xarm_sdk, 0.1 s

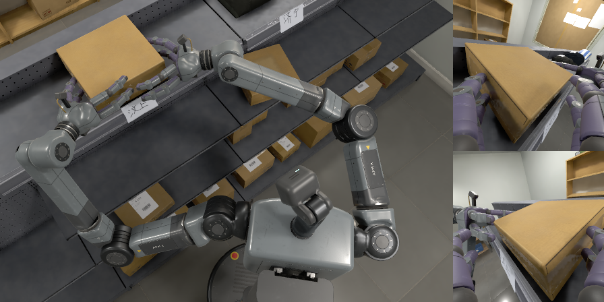R 443 524 961, -19 97 -16, 96 15 -23, 151, tips 22 -109 162, 22 108 162, -22 108 162, -22 -108 162. L 355 634 964, 96 -12 -25, -4 -95 30, 151, tips 22 88 175, 22 -88 176, -22 -87 176, -22 88 176. Camera -255 185 1919, 43 5 -90, 14 -99 1
right.set_servo_cartesian([443.4, 523.5, 960.7, -125.7, -73.8, 45.4])
right.set_gripper_position(850)
right.move_thumb(22.1, -108.5, 161.8)
right.move_index(22.1, 108.5, 162.1)
right.move_middle(-22.1, 108.2, 162.2)
right.move_ring(-22.1, -107.5, 162.5)
left.set_servo_cartesian([355.1, 633.9, 964.3, 129.8, -66.7, 45.2])
left.set_gripper_position(850)
left.move_thumb(22.1, 88.1, 175.5)
left.move_index(22.1, -87.6, 175.8)
left.move_middle(-22.1, -87.3, 175.8)
left.move_ring(-22.1, 88.5, 175.8)

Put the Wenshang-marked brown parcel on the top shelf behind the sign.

right.set_servo_cartesian([438.1, 527.4, 958.5, -122.4, -73.2, 45.2])
right.move_thumb(22.1, -108.6, 161.8)
right.move_index(22.1, 99.1, 167.2)
right.move_middle(-22.1, 97.7, 166.5)
right.move_ring(-22.1, -108.6, 161.8)
left.set_servo_cartesian([358.9, 635.3, 963.1, 127.7, -66.3, 44.8])
left.set_gripper_position(803)
left.move_thumb(22.1, 88.0, 175.2)
left.move_index(22.1, -73.8, 179.9)
left.move_middle(-22.1, -71.6, 180.7)
left.move_ring(-22.1, 88.4, 175.8)
